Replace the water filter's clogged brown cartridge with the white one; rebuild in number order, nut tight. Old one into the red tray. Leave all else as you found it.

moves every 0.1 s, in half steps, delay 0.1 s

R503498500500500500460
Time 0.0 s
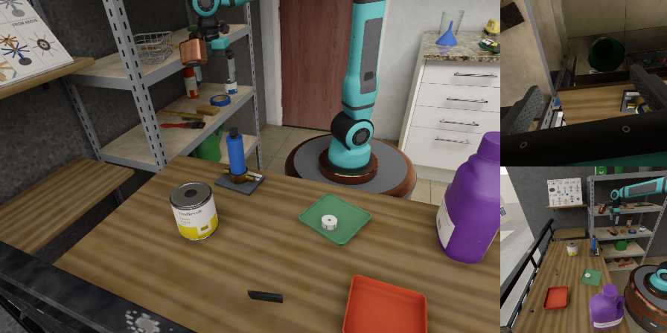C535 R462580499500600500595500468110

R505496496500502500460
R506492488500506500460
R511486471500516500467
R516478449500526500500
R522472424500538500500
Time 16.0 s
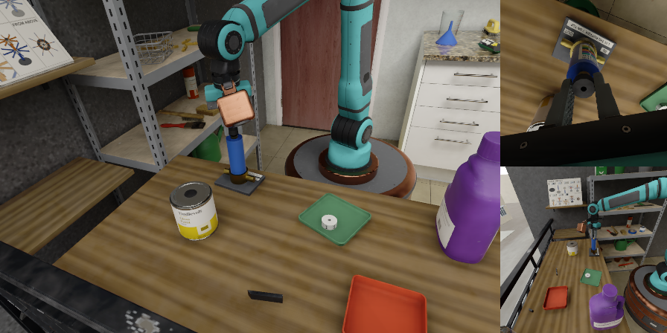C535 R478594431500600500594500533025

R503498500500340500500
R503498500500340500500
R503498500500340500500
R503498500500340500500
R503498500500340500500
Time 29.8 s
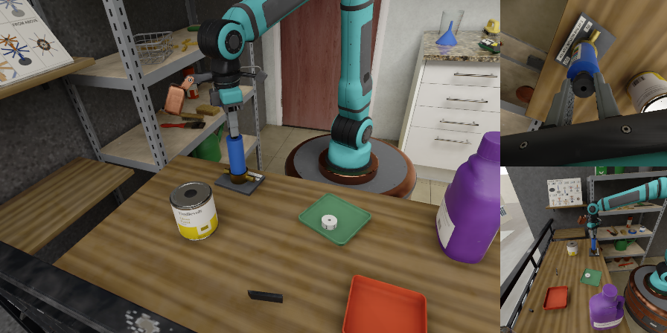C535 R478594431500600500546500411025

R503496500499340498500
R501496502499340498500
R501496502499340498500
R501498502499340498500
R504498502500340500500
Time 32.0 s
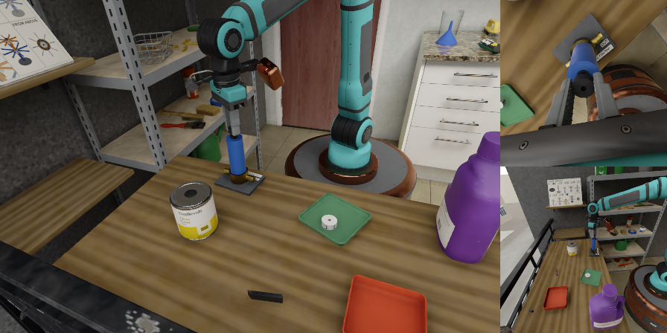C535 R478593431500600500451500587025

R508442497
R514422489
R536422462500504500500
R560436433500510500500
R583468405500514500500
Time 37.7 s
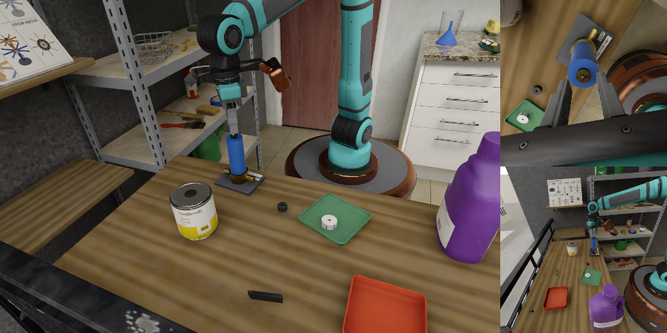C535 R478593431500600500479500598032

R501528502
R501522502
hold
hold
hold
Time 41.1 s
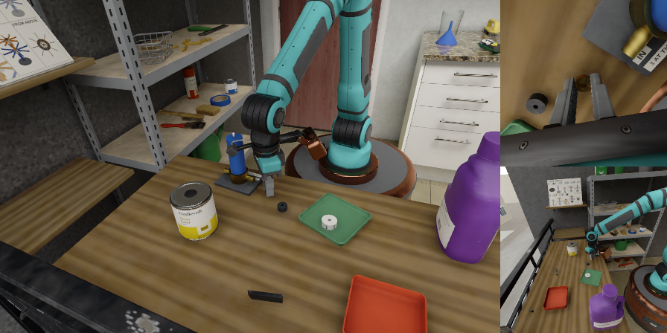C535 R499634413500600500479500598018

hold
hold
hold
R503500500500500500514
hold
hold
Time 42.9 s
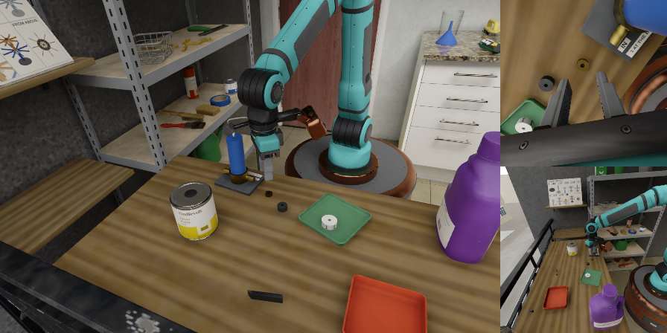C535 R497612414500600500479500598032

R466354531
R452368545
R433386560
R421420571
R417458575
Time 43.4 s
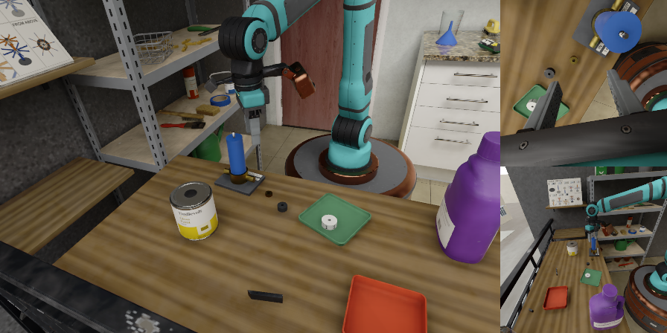C535 R488589422501600500479500598057

R428492564
R450516546
R472520526
R490516513
hold
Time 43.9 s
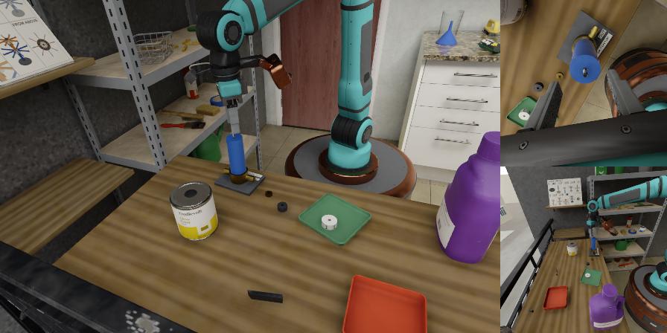C535 R478590430501600500479500598057

hold
hold
hold
R503506500
R503518500
R503540500
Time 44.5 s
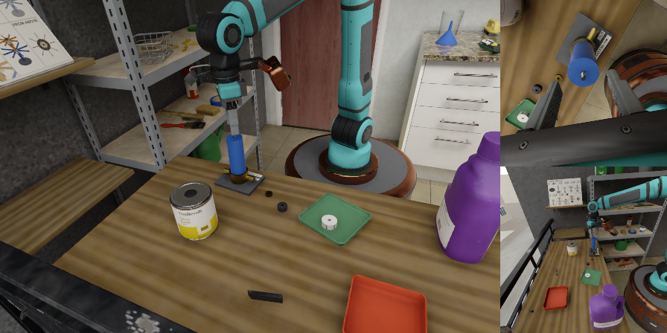C535 R478592431500600500479500598057

R501558502
R501566502
R501562502
R503546500
R503530500
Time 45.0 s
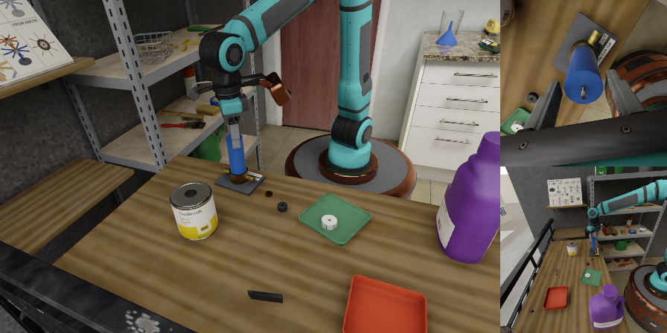C535 R478602431501600500479500598057

hold
hold
hold
R502498503498500501483
hold
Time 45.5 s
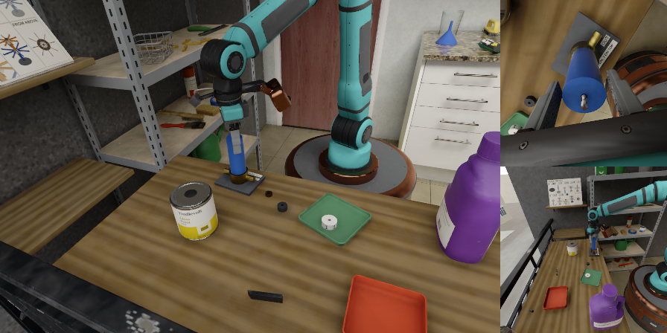C535 R478605431500600500479500598048

hold
R503498500500500500494
hold
hold
hold
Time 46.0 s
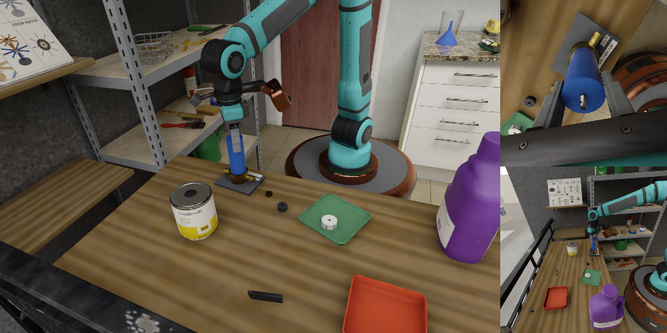C535 R478605431500600500479500598044

hold
R501486502
R501472502
R501446502
R503424500
R503404500
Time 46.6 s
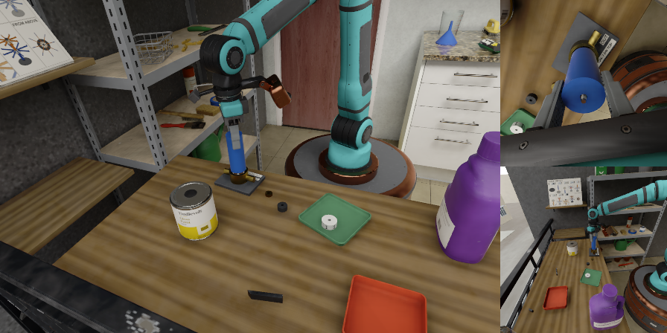C535 R478599431500600500479500598044

R504396502
R501390502
R501390502
R501390502
R501392502
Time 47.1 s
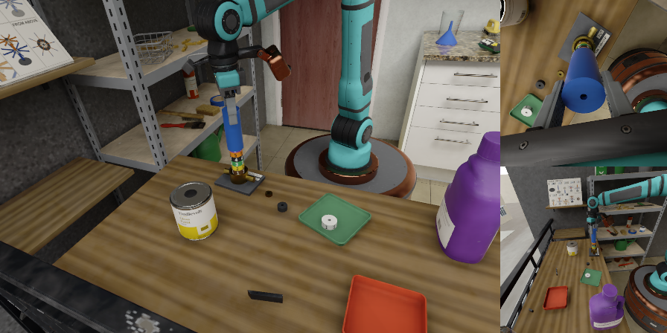C535 R478578431500600500479500598044

R495400496
R481412489501502502500
R462438477501512502500
R443468466500522500500
R424508455500534500500
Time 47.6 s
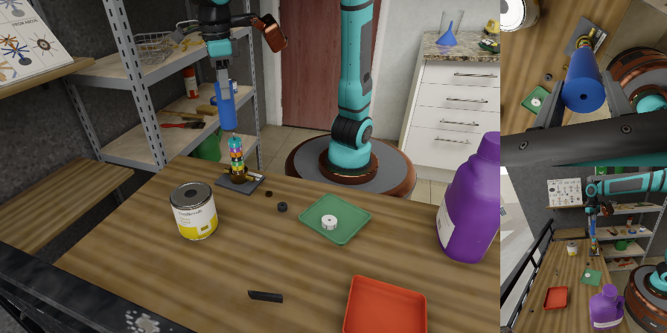C535 R474565428500600500483500599044

R412544449498540501500
R416582451498536501500
R428610460498528501500
R447630471
R461640479
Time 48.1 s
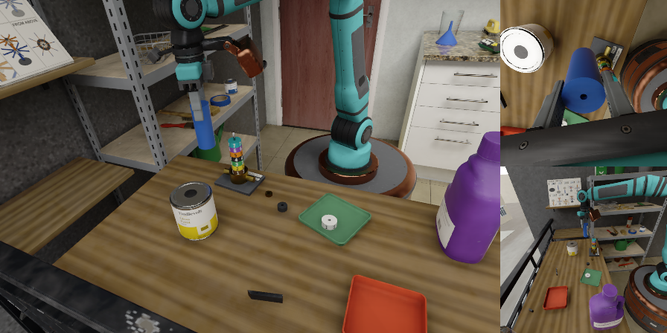C535 R459580419500600500504500600044

R475644487
R485642491
R494626495
R498604497
R500578500
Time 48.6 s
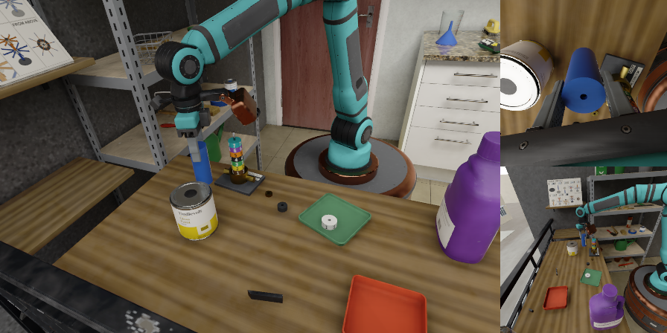C535 R455605417500600500505500600044

R501556502
R501538502
R503526500
R503516500
hold
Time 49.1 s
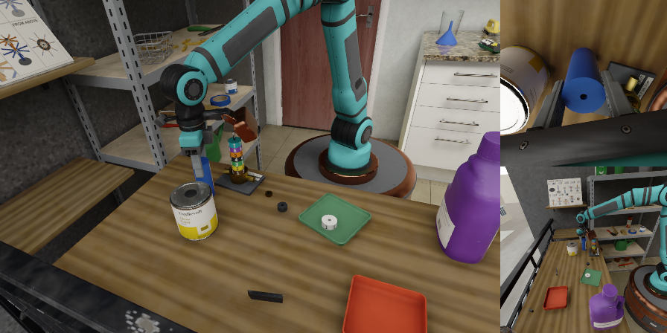C535 R455614417500600500505500600044

hold
hold
R501496502
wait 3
R503498500500500500513
hold
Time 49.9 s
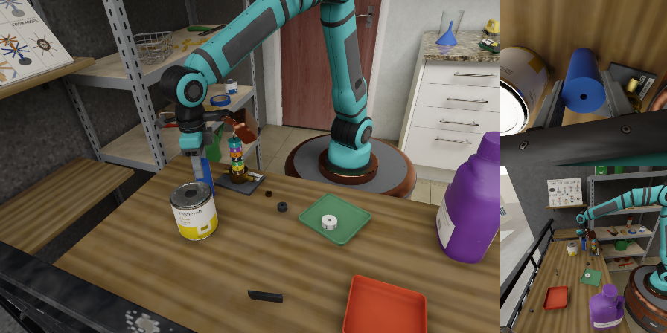C535 R455614417500600500505500600044

R503500500
hold
hold
hold
R501492502
R501484502
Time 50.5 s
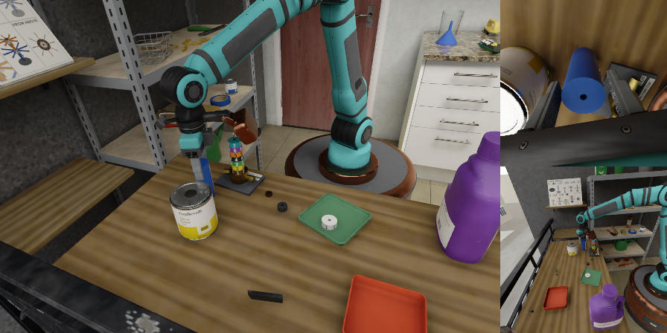C535 R455614417500600500505500600057

R501468502
R503444500
R505418504
R512392506
R527380515501498502491
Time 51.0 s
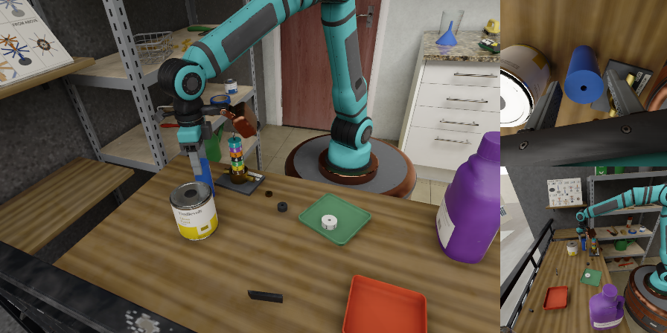C535 R455607417500600500505500600057

R549382528501490502500
R573398542500478500500
R593426554500468500500
R602458560500462500500
R597486556500464500500
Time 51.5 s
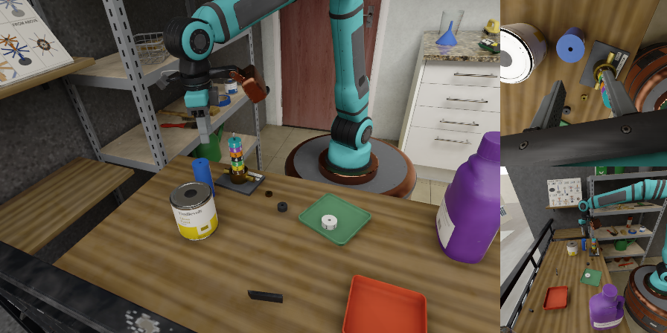C535 R465588423500600500494500600048

R580506547500472500500
R556518533
R533522520
R517516509
R508508504500498500500
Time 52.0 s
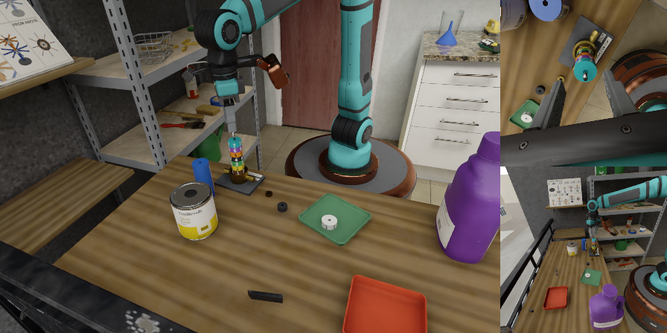C535 R478589430500600500480500598048

hold
hold
hold
R503510500
R503526500
R503556500
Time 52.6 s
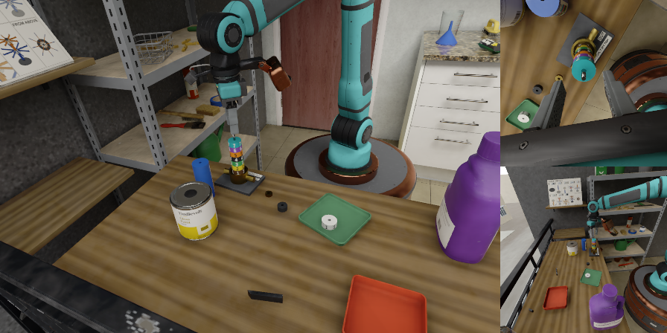C535 R478591431500600500479500598048

R501580502
R501590502
R502586503
R504564502
R504542502
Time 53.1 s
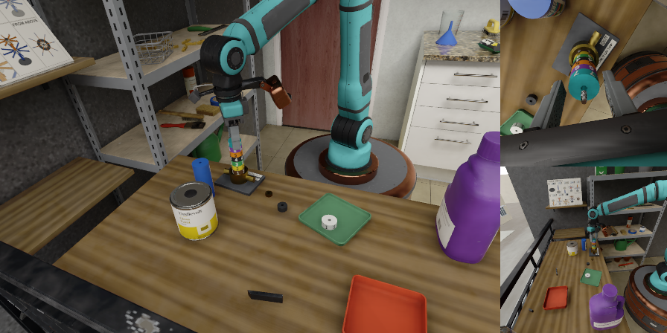C535 R478605431500600500479500598048

R503522500
hold
hold
hold
R501498502500500500480
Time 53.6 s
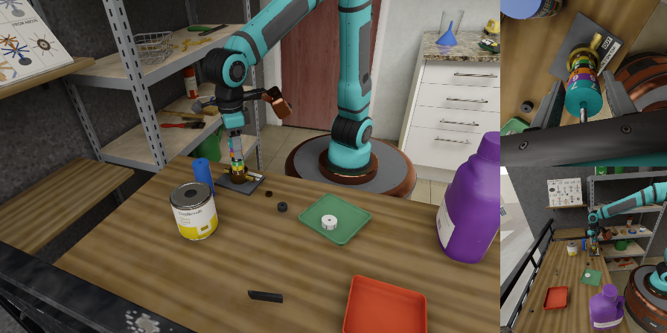C535 R478610431500600500479500598048

hold
hold
hold
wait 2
R503490500500500500490
R503480500
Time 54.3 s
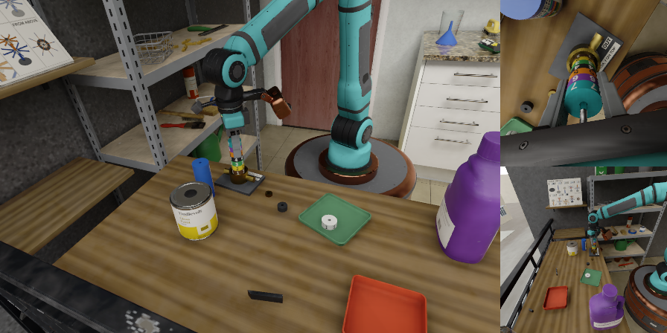C535 R478610431500600500479500598034

R503458500
R503440500
R504424502
R502422503
R502432503
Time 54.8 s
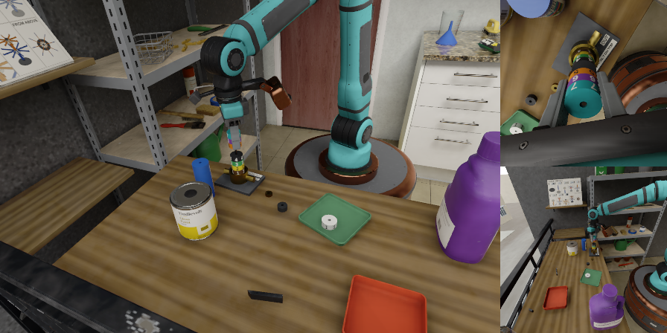C535 R478599431500600500479500598034

R501448502
R503468500
R503482500
hold
hold
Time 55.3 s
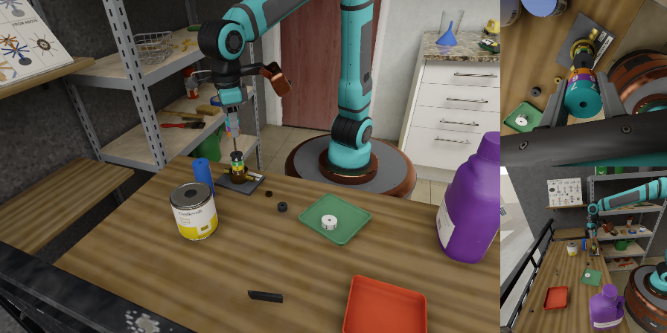C535 R478594431500600500479500598034

hold
R501484502
R502470499
R507450489
R514436472
R528444438
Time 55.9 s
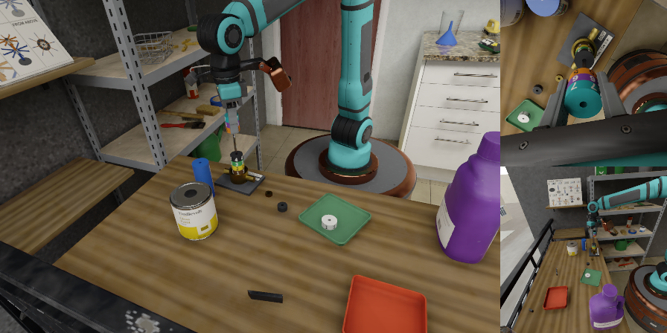C535 R479588429500600500479500598034

R538466405
R548504382
R549538374
R546576386
R539604401
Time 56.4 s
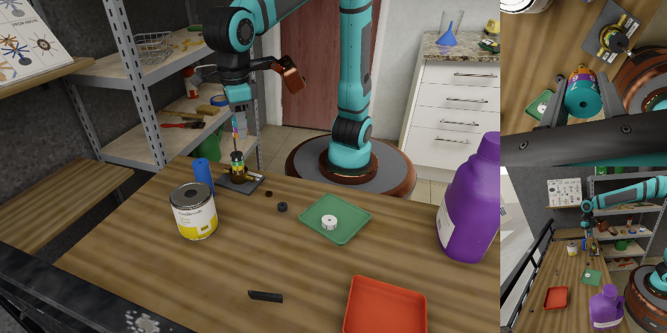C535 R486589410500600500479500598034

R532628424
R524642443
R518650461
R513648475
R509636485
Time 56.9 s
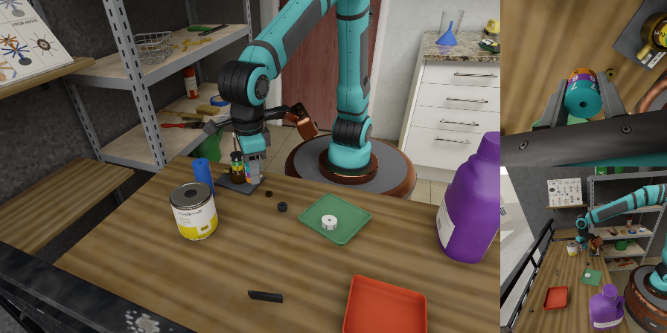C535 R490615398500600500479500598034

R507616492
R504588499
R503562500
R503542500
R503530500
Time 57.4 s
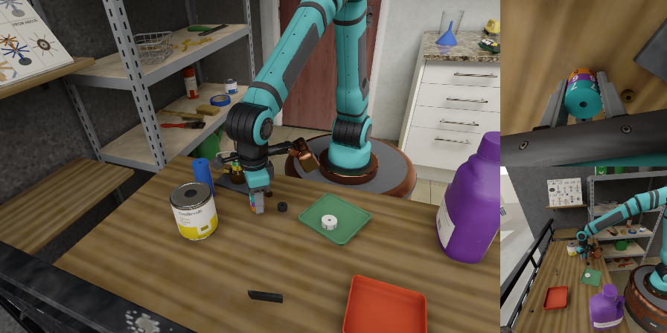C535 R491633397500600500479500598034

hold
hold
hold
hold
R501498502
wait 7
R503496500500500500514
R503498500
